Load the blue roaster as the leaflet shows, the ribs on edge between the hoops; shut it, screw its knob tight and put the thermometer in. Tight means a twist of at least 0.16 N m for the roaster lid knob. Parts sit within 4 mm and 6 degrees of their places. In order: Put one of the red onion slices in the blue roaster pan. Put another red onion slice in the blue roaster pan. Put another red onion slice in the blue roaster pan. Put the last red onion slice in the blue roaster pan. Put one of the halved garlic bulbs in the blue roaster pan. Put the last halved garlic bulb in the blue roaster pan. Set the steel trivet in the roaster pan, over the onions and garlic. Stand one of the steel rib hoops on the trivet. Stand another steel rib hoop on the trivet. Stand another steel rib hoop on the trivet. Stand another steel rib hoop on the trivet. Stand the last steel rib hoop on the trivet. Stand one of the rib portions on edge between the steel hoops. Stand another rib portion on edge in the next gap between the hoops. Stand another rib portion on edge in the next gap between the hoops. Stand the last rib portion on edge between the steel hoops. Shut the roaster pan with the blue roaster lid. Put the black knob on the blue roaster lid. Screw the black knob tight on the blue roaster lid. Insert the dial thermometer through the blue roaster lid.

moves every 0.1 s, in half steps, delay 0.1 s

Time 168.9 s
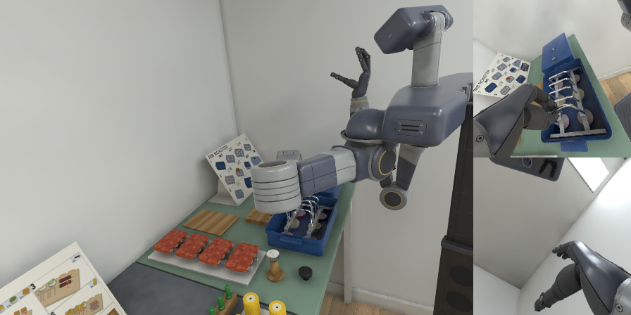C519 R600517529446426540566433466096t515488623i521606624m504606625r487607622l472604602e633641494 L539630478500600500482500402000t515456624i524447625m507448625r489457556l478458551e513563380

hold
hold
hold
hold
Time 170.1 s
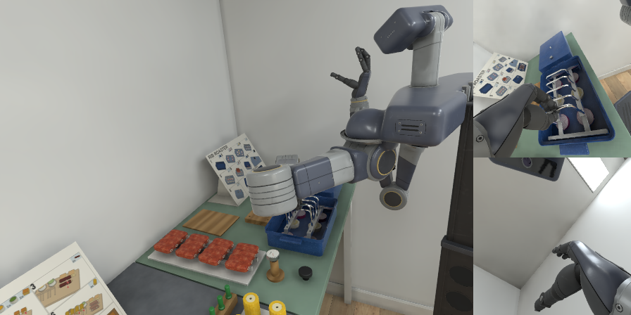C519 R600517529446426540566433466096t515488623i521606624m504606625r487607622l472604602e633641494 L538635482500600500478500402000t515456624i524447625m507448625r489457556l478458551e509567386

L498526524500508500500
L500520518502506500500
L501516510
L502508502500502500500e497502510
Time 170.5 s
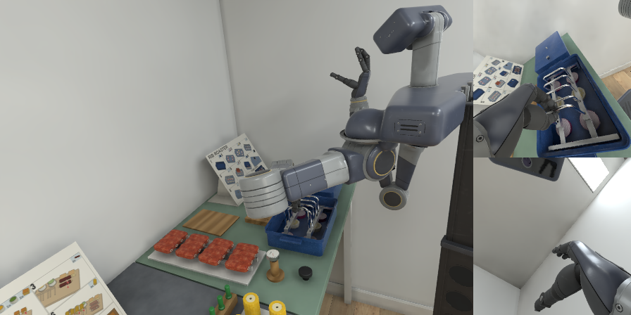C519 R600517529446426540566433466096t515488623i521606624m504606625r487607622l472604602e633641494 L537640487500600500473500404000t515456624i524447625m507448625r489457556l478458551e506571390

L502500500e497494506
hold
hold
hold
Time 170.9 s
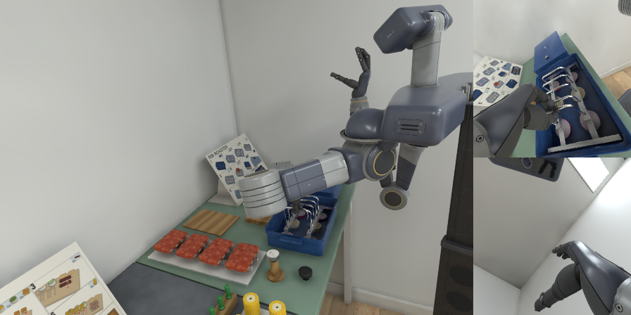C519 R600517529446426540566433466096t515488623i521606624m504606625r487607622l472604602e633641494 L537641487500600500472500404000t515456624i524447625m507448625r489457556l478458551e506570391

hold
L502504498
L502510498
L502512500
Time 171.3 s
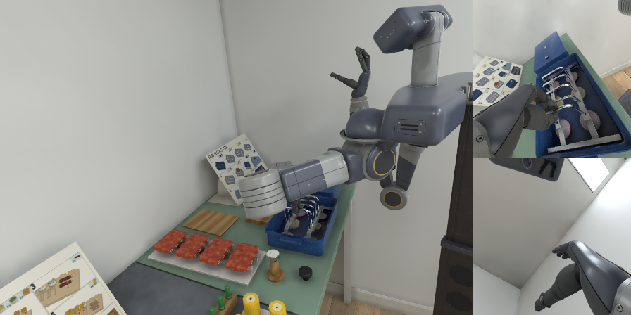C519 R600517529446426540566433466096t515488623i521606624m504606625r487607622l472604602e633641494 L537642487500600500472500404000t515456624i524447625m507448625r489457556l478458551e506571391

L504512500
L504514500
L502514500
L502512498
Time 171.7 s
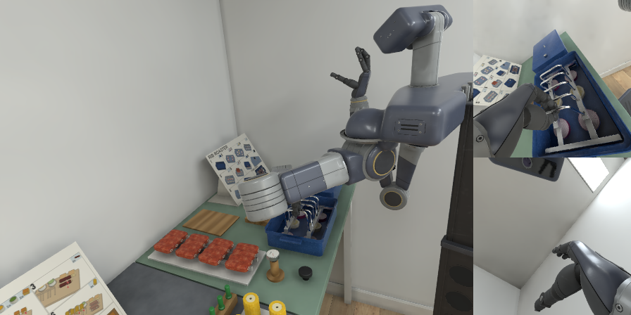C519 R600517529446426540566433466096t515488623i521606624m504606625r487607622l472604602e633641494 L537645487500600500472500404000t515456624i524448625m507448625r489457556l478458551e506573391

L504510498
L502506500
hold
hold
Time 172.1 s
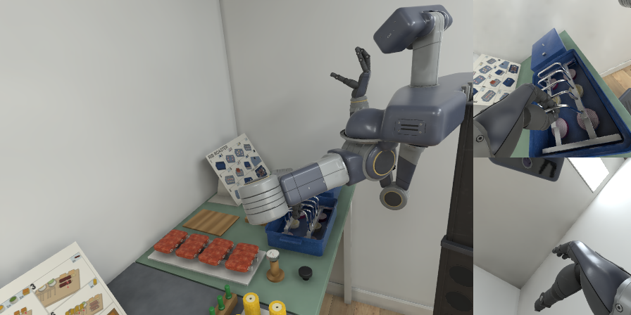C519 R600517529446426540566433466096t515488623i521606624m504606625r487607622l472604602e633641494 L537647487500600500472500404000t515456624i524448625m507448625r489457556l478458551e506574392

hold
Lt500496499i499502499m499502499
Lt500497499r500500501l501501501
L504498500r500501503l501501502
Ll501501503
Lr500501502
Lr500500501l500501501
